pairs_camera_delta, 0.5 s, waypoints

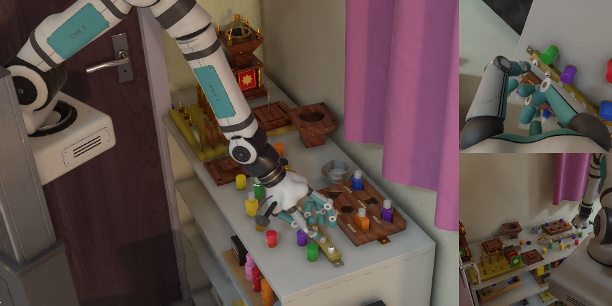R 188 166 1603, 60 74 31, 4 -41 91, 30, tips 0 -26 146, -21 7 88, -10 -13 112, -15 22 146, -39 -13 146. Base. Camera 1115, -8 -83 -55

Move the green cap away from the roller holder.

position x=-15 y=+11 z=-8 rotation rx=+0.4 ry=-4.2 rz=+1.9 grip=+2 thumb thumb_x=+0 thumb_y=+0 thumb_z=+0 index index_x=+1 index_y=-1 index_z=+6 middle middle_x=-1 middle_y=-3 middle_z=-7 ring ring_x=+0 ring_y=+0 ring_z=+0 little little_x=+0 little_y=+0 little_z=+0 | base forward=+0 left=+0 turn_left=+0.0
